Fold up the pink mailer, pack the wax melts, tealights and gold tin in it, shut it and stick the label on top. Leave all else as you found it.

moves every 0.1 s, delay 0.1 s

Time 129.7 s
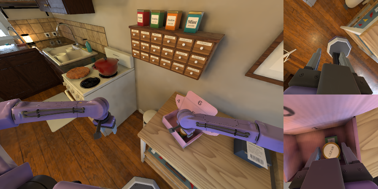C544 R572652322530594516548500412068e620572268 L454633312500600500599500486060e381554278

R498450489498494502497e511481482
R496455482494483504500e513487477
R494471475490472506497e516496472
R493483470488465507500e518503469
R492490466487462508500e516505469
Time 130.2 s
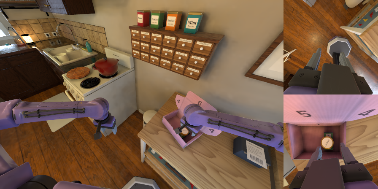C544 R571637315522596515566497425062e625567260 L454634312500600500599500486060e381554279

R492494463487461509500e514506469
R491495462487461509500e512507471
R491494461487461509500e510506474
R493496467489468507497e506506482
R496498480493481504500
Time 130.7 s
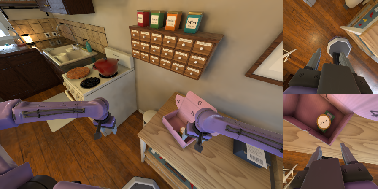C544 R567634298502600502598499480062e632571245 L454634312500600500599500486060e381554279

R499500493
hold
hold
hold
hold
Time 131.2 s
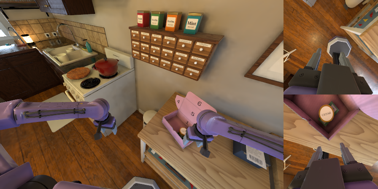C544 R566635296500600499599499486059e632572244 L454635312500600500599500486060e381554279

hold
B500500502
B500500509
B500500519
R499500500 B500500531
B500500541
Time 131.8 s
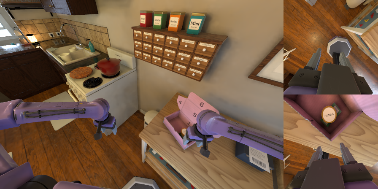C544 R566635296500600500599500486059e632572244 L453635312500600500599500486060e381554279

L498500500 B500500551
B500500559
R499500500 L499500499 B500500567
B500500574
R499500500500499500500 B500500579
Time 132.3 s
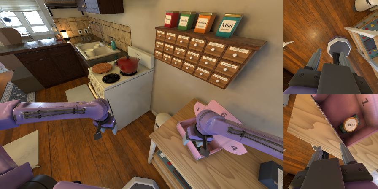C544 R566635296500600499599499486059e632572245 L453635312500600500599500486060e381555278

L499500500 B500500583
B500500586
R500499500 B500500588
B500500588
B500500587
